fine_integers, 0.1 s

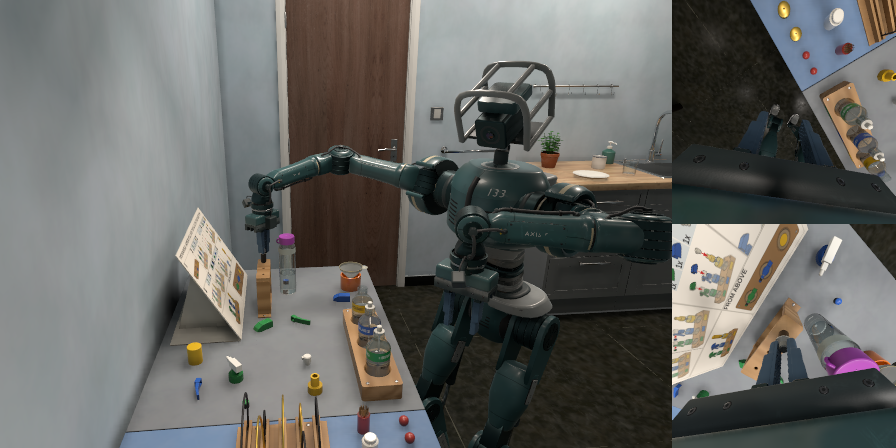R 496 -502 173, 1 0 -100, -94 -33 -1, 10. L 460 241 247, 0 -1 -100, 25 -97 1, 44. Base. Camera 1177 764 753, -57 -75 -33, -80 61 1
49644,-50245,17328,-25555,18112,-131,1039,45995,24085,24720,31118,3876,16,4434,0,0,0

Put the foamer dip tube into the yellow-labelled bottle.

49645,-50246,18670,-25551,18104,-126,718,46009,24069,24720,31120,3876,14,4434,0,-5,-2
